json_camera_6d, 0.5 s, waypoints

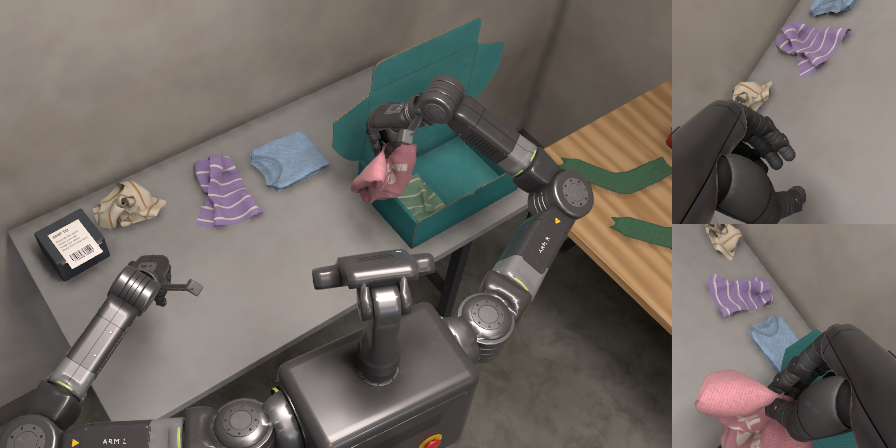R 97 -154 1685, -3 60 80, -85 -44 30, 0, tips 16 37 124, 22 52 126, 4 52 124, -11 43 119, -28 49 110. L -350 138 1622, -3 56 83, 4 83 -55, 25, tips 15 -27 124, 21 -67 125, 4 -66 125, -13 -67 122, -28 -69 110. Base. Camera 1560, 3 -60 -80
{"right": {"position": [0.097, -0.154, 1.685], "rotation": [-0.534, 0.667, -0.520, -0.845, -0.444, 0.298], "gripper": 0.000, "thumb": [0.016, 0.037, 0.124], "index": [0.022, 0.052, 0.126], "middle": [0.004, 0.052, 0.124], "ring": [-0.011, 0.043, 0.119], "little": [-0.028, 0.049, 0.110]}, "left": {"position": [-0.350, 0.138, 1.622], "rotation": [0.998, -0.017, 0.053, 0.044, 0.832, -0.554], "gripper": 0.025, "thumb": [0.015, -0.027, 0.124], "index": [0.021, -0.067, 0.125], "middle": [0.004, -0.066, 0.125], "ring": [-0.013, -0.067, 0.122], "little": [-0.028, -0.069, 0.110]}, "base": [0.000, 0.000, 0.000]}

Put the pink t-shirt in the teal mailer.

{"right": {"position": [0.099, -0.155, 1.686], "rotation": [-0.533, 0.667, -0.520, -0.846, -0.443, 0.298], "gripper": 0.000, "thumb": [0.022, 0.082, 0.097], "index": [0.018, 0.023, 0.110], "middle": [0.005, 0.044, 0.118], "ring": [-0.011, 0.042, 0.118], "little": [-0.028, 0.050, 0.110]}, "left": {"position": [-0.348, 0.137, 1.622], "rotation": [0.998, -0.017, 0.055, 0.045, 0.830, -0.555], "gripper": 0.025, "thumb": [0.015, -0.027, 0.124], "index": [0.021, -0.067, 0.125], "middle": [0.004, -0.066, 0.126], "ring": [-0.013, -0.067, 0.122], "little": [-0.028, -0.069, 0.110]}, "base": [0.016, -0.132, -0.159]}
